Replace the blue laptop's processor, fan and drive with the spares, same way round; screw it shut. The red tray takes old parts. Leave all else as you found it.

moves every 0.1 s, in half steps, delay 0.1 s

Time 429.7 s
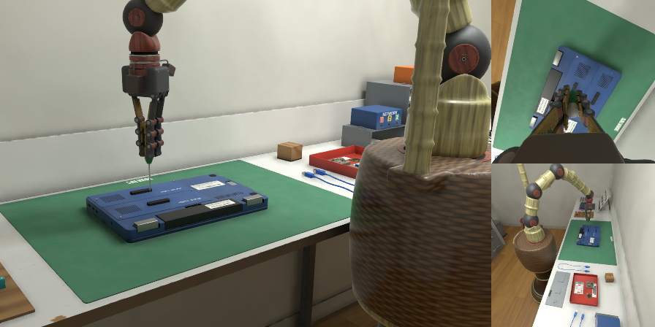C516 R447569520501600500406501535013e533439510

R480498466499386502500
R482498465500386502500
R482502467500388500500
R482502467498388500500
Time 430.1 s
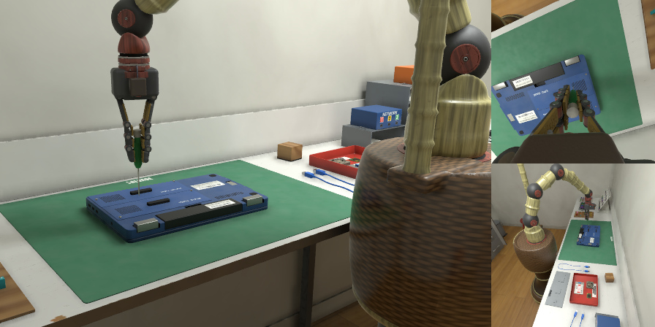C516 R443570513500600500410500456013e530441507

R479508464498388500500
R479512464499396502500
R485516469500428502500
R492516481500462502500
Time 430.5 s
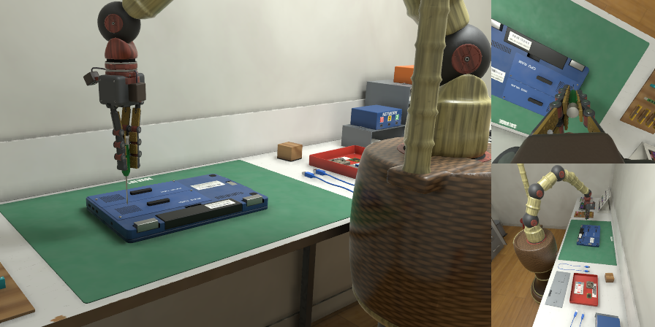C516 R439572506500600500459500409013e526444503

R498508492500486500500
hold
hold
hold
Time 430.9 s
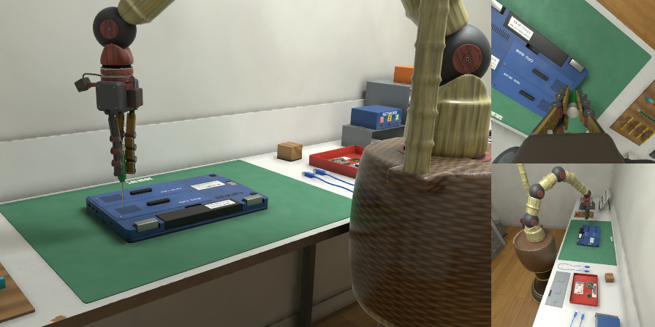C516 R437575504500600500475500403013e524446502

hold
hold
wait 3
R498502500
R492510500
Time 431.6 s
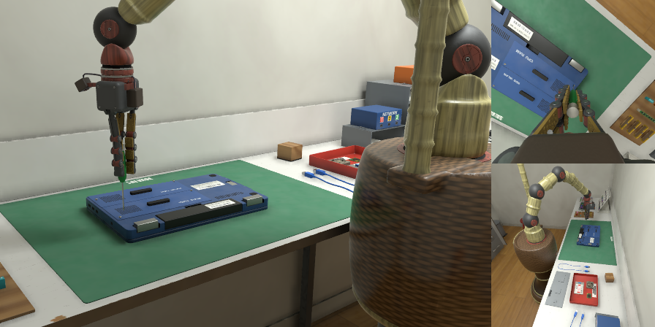C516 R437575504500600500475500403013e524446502

R492512500
R494510499
R500508500
R506510501
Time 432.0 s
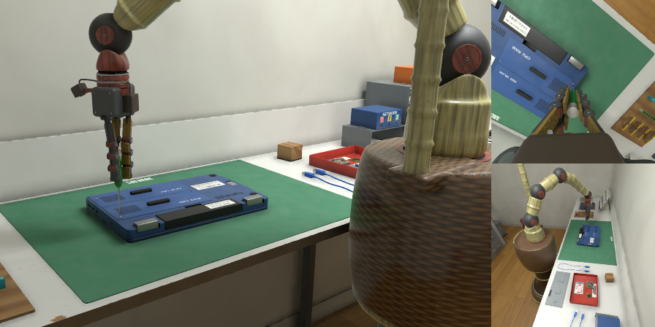C516 R435578504500600500475500403013e522449502

R506506501
R506506501500498500500
hold
hold
